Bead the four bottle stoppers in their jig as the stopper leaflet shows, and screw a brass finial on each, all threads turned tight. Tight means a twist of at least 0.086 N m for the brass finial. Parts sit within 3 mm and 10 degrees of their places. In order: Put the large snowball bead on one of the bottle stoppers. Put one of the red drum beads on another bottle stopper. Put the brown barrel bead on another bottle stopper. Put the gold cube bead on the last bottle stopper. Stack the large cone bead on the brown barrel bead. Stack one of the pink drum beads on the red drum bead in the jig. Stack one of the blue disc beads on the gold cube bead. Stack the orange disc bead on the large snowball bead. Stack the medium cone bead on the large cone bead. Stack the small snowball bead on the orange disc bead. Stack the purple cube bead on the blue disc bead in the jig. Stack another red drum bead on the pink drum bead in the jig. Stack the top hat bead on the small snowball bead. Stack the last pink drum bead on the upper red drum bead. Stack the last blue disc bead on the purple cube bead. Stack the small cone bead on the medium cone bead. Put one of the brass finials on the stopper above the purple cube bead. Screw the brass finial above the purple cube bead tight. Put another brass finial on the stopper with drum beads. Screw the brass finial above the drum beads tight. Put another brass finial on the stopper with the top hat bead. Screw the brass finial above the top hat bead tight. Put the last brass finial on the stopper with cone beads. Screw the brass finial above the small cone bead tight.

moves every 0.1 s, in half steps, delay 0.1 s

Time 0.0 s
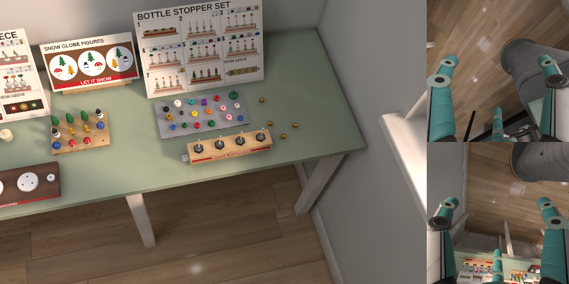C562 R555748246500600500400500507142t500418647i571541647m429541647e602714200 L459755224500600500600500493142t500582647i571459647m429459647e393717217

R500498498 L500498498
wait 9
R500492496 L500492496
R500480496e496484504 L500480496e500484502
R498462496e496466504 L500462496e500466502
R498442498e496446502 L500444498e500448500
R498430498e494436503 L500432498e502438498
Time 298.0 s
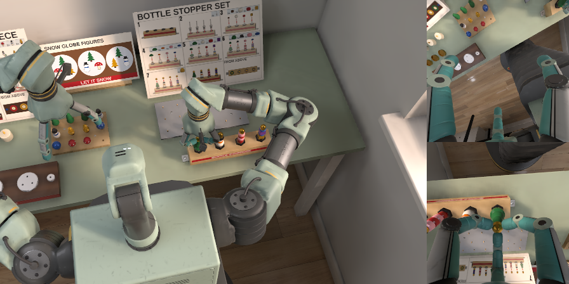C562 R498800411500600500404500527018t500482632i515508632m486508632e566758405 L417735383500600500598500521142t500582647i571459647m429459647e355696358

R500496498500342500500
R502496498500342500500
R500498498500342500500
R500498498500342500500
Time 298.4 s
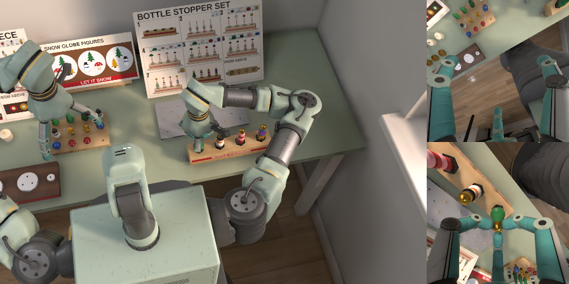C562 R498800411500600500418500443019t500482632i515508632m485509632e567751406 L417735383500600500598500521142t500582647i571459647m429459647e355696358

R500498498500342500500
R500496498500342500500
R500496498500342500500i500500499
R500496498500342500500
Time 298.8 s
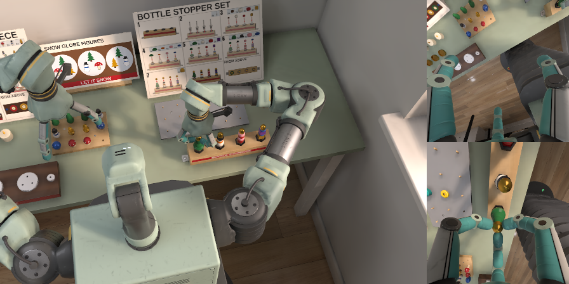C562 R498800411501600500491500400019t500482632i515508632m485509632e568743407 L417735383500600500598500521142t500582647i571459647m429459647e355696358

R502498498500342500500
R502498498500342500500
R500498498500342500500
R500498498500342500500
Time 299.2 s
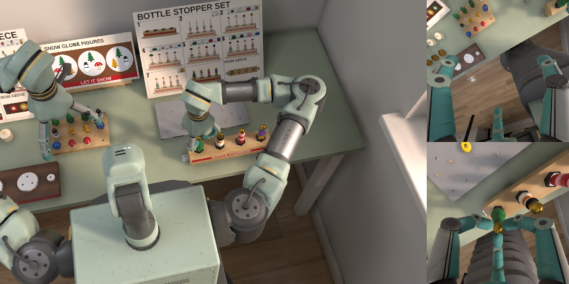C562 R498800411501600500571500430019t500482632i515508631m485509632e568736407 L417735383500600500598500521142t500582647i571459647m429459647e355696358

R500496498500340500500
R500496498500340500500
R500496498498342500500
R500498498500342500500
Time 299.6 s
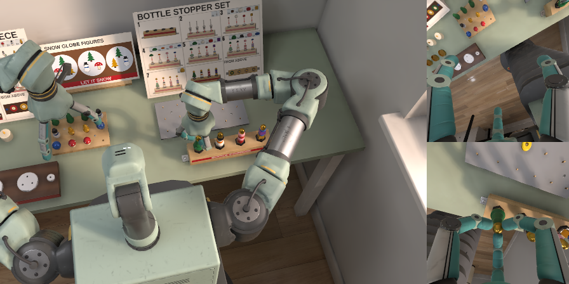C562 R498800411500600501599500511019t500482632i515508631m485509632e567730407 L417735383500600500598500521142t500582647i571459647m429459647e355696358

R500498498500342500500
R500498498500342500500
R500496498500342500500
R500496498500342500500
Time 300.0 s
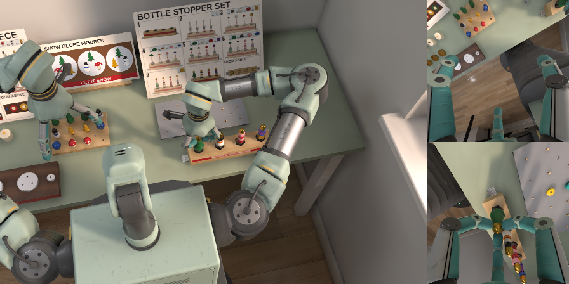C562 R498800411500600500555500584019t500482632i515508631m485509632e566725407 L417735383500600500598500521142t500582647i571459647m429459647e355696358

R500498498500342500500
R500498498500342500500m499500500
R500498498500350500500t500504500i498499501m503498500
R502498498500390500500i497499501m504498500
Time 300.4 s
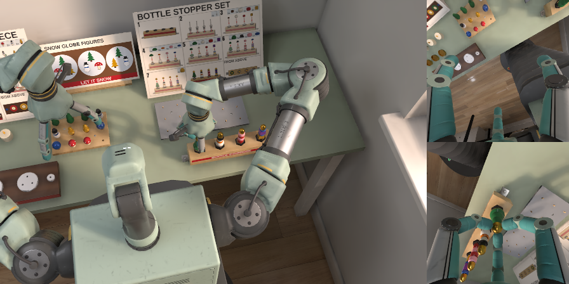C562 R498800411500600500471500596019t500482632i515508631m485509632e565720407 L417735383500600500598500521142t500582647i571459647m429459647e355696358

R500496498500438500500t500504500i497499501m504498500
Rt500500499i499500500m501499499
R500498498t500502498i496497497m505498496
Rt500505497i493495495m508496494
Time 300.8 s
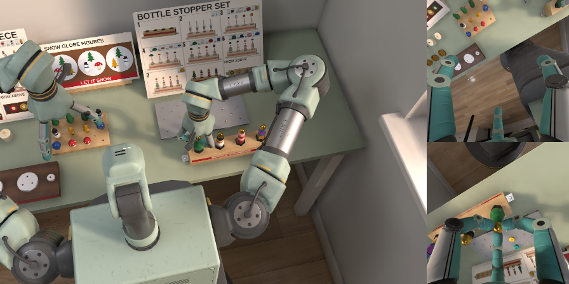C562 R498800411500600500430500571015t500484633i513508633m486507633e564717407 L417735383500600500598500521142t500582647i571459647m429459647e355696358

Rt500506497i492495494m509496494
Rt500505498i494496496m507497496
Rt500503498i496497497m505498497
hold
Rm505497497
hold
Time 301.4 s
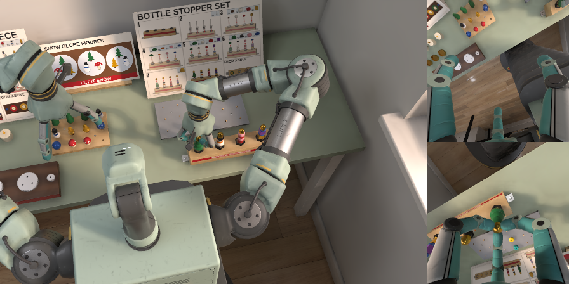C562 R498800411500600500430500571013t500485632i513507632m487507632e564717407 L417735383500600500598500521142t500582647i571459647m429459647e355696358

hold
R500498498500548500500
R500498498500598500500
R500498496500640500500
R500498498500656500500t500504497i494497496m506497496
R500498498500660500500t500505497i493497495m506496495
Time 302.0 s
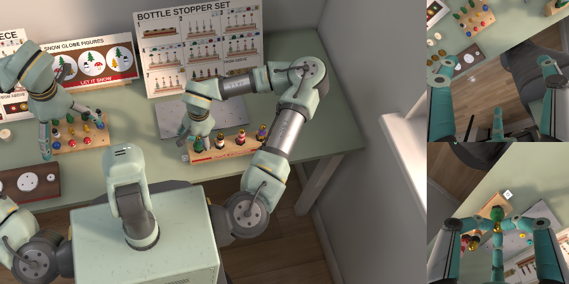C562 R498800411500600500463500593013t500485632i513506632m488507632e565719407 L417735383500600500598500521142t500582647i571459647m429459647e355696358

R500498498500660500500t500506497i492496495m507495495
R500498498500660500500
R500498498500660500500
R502498498500662500500t500505497i493497495
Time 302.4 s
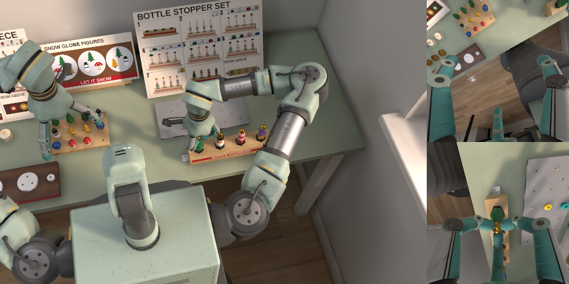C562 R498800411500600500549500587013t500485632i513506631m488508632e566725407 L417735383500600500598500521142t500582647i571459647m429459647e355696358

R502498498500662500500
R500498498500662500500
R500498498500660498500
R500498496500660498500
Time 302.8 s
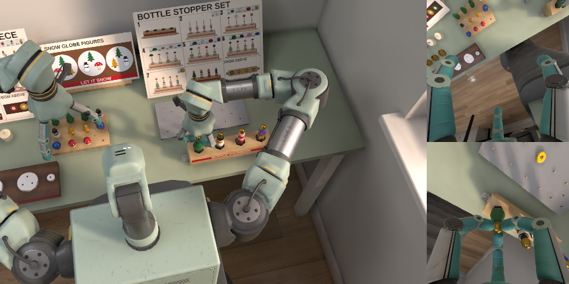C562 R498800411500600500599500516013t500485632i513506631m488508632e568731407 L417735383500600500598500521142t500582647i571459647m429459647e355696358

R500498498500660500500
R500498496502662500500
R500498498502662500500
R500498498500662500500m506494496
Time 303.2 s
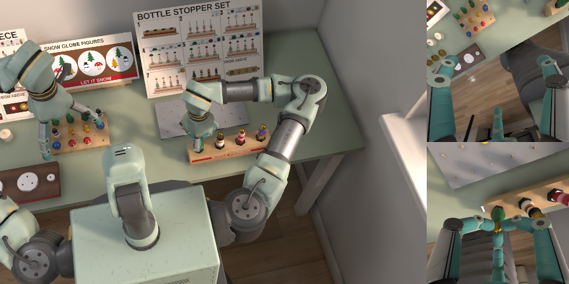C562 R498800411500600500575500433013t500485632i513506631m488507632e568737407 L417735383500600500598500521142t500582647i571459647m429459647e355696358

R500498498500660500500
R500498498500660500500
R500498498500660500500
R500498498500662500500
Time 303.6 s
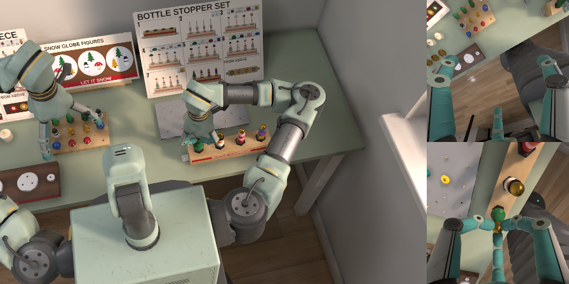C562 R498800411500600500495500400013t500485632i512507631m488507632e568744407 L417735383500600500598500521142t500582647i571459647m429459647e355696358

R500498498500662500500
R500498498500662500500
R500498498500660500500
R500498498500660500500
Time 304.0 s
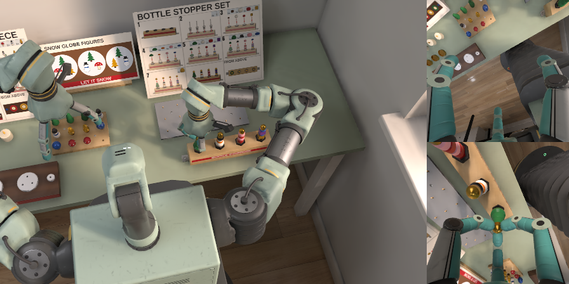C562 R498800411500600500419500442013t500485632i512507631m487507632e567751406 L417735383500600500598500521142t500582647i571459647m429459647e355696358

R500498498500660500500
R500498498500660500500
R500498498500652500500t500504497i495497497m505496496
R500498498500602500500t500501499i498499499m502499499
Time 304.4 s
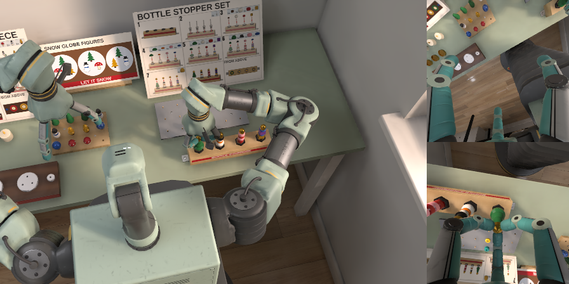C562 R498800411500600500404500527013t500485632i512507631m487507632e566759405 L417735383500600500598500521142t500582647i571459647m429459647e355696358

R500498498500540500500t500499500i501500500m499500500
R500498498500460500500t500498500i502501500m498501500
R500498498500400500500t500498500m498501500
R500498498500362500500i501501500
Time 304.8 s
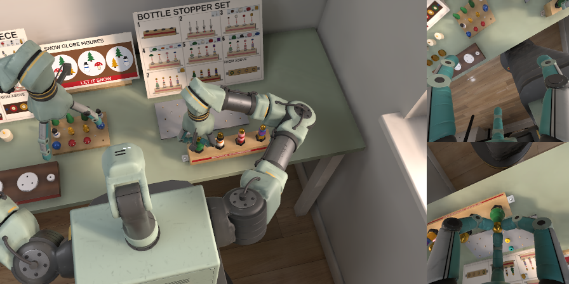C562 R498800411500600500420500560016t500483632i514507631m486508632e565762404 L417735383500600500598500521142t500582647i571459647m429459647e355696358

R500496498500346500500
R500496498500344500500
R500496498500342500500
R502498498500342500500
